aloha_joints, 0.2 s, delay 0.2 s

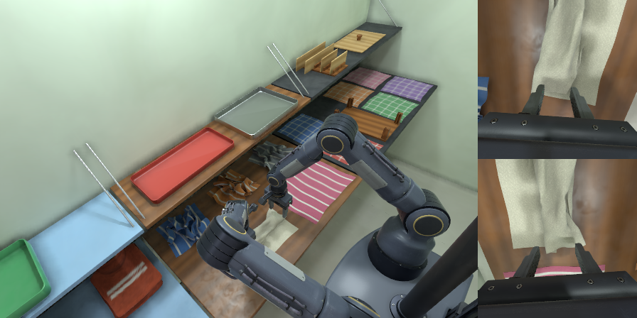R joints -28 60 -25 92 3 35 -79, 497 -97 57, 0 0 -100, 100 0 0, 60. L joints 5 58 19 92 -53 48 -42, 504 116 58, 1 0 -100, -100 0 -1, 44. Torso joints 518. Base. Camera 80 439 1013, 55 -47 -69, -71 -69 -10
[0.089, 1.004, 0.337, 1.610, -0.925, 0.832, -0.732, 0.40, -0.484, 1.041, -0.432, 1.614, 0.051, 0.618, -1.379, 0.55, 0.518, 0.000, 0.000, 0.000]

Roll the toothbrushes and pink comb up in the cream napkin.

[0.088, 1.017, 0.307, 1.654, -0.956, 0.775, -0.694, 0.34, -0.469, 1.059, -0.424, 1.648, 0.050, 0.564, -1.383, 0.35, 0.518, 0.000, 0.000, 0.000]
